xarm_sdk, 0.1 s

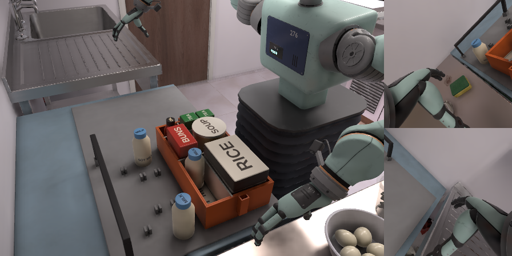R 462 -453 251, 0 0 -100, 100 -9 0, 81, tips 13 -22 96, 18 101 97, 3 101 98. L 426 443 163, 6 -5 -100, -100 -1 -6, 81, tips 12 22 96, 18 -101 97, 3 -101 98. Base. Camera 728 685 649, -34 -73 -59, -91 42 0
right.set_servo_cartesian([462.3, -453.3, 251.4, 179.9, 0.0, 84.8])
right.set_gripper_position(850)
right.move_thumb(12.6, -22.5, 95.9)
right.move_index(17.6, 100.9, 97.1)
right.move_middle(3.4, 101.4, 98.1)
left.set_servo_cartesian([426.1, 443.2, 162.9, -176.5, -2.8, -89.9])
left.set_gripper_position(850)
left.move_thumb(12.5, 22.5, 96.4)
left.move_index(18.0, -101.0, 97.4)
left.move_middle(3.5, -101.2, 98.4)
base.move(0.0, 0.0, 0.0)

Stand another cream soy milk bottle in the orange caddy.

right.set_servo_cartesian([461.0, -456.2, 250.5, 179.9, -0.2, 84.7])
right.move_thumb(12.3, -21.8, 96.5)
right.move_index(17.6, 100.8, 96.3)
right.move_middle(3.4, 101.5, 97.9)
left.set_servo_cartesian([425.4, 440.7, 165.0, -176.4, -2.5, -89.9])
left.move_thumb(12.4, 22.5, 96.4)
left.move_middle(3.5, -101.4, 98.4)
base.move(4.2, 19.6, 0.0)
